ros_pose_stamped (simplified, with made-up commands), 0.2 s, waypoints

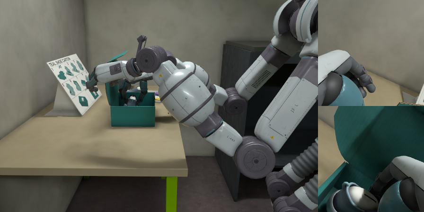R 812 -47 873, 23 4 -97, 95 22 24, 33, tips 21 29 153, 29 81 154, 5 84 154. L 845 191 1003, 49 -66 -58, -80 -60 0, 44, tips 22 -26 153, 30 -90 155, 5 -91 155. Base. Camera 441 1116 1217, 19 -94 -29, -98 -20 1
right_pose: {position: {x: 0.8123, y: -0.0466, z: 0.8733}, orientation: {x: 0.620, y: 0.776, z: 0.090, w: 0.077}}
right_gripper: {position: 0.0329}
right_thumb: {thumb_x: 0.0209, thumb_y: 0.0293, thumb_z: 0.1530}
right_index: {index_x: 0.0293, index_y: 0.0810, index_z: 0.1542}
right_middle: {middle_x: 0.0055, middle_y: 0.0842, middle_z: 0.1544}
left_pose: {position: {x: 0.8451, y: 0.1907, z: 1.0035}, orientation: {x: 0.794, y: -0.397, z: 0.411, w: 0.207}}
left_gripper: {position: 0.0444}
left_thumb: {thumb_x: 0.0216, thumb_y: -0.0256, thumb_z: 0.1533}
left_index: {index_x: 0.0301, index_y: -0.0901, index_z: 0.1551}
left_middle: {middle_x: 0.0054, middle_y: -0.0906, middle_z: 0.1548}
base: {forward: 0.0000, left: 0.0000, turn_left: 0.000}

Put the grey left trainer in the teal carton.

right_pose: {position: {x: 0.8178, y: -0.0433, z: 0.8349}, orientation: {x: 0.620, y: 0.775, z: 0.092, w: 0.078}}
right_gripper: {position: 0.0181}
right_thumb: {thumb_x: 0.0209, thumb_y: 0.0373, thumb_z: 0.1510}
right_index: {index_x: 0.0293, index_y: 0.0755, index_z: 0.1527}
right_middle: {middle_x: 0.0055, middle_y: 0.0807, middle_z: 0.1529}
left_pose: {position: {x: 0.8456, y: 0.1910, z: 1.0032}, orientation: {x: 0.793, y: -0.398, z: 0.412, w: 0.207}}
left_gripper: {position: 0.0452}
left_thumb: {thumb_x: 0.0217, thumb_y: -0.0254, thumb_z: 0.1534}
left_middle: {middle_x: 0.0061, middle_y: -0.0902, middle_z: 0.1548}
base: {forward: 0.0002, left: 0.0000, turn_left: 0.000}
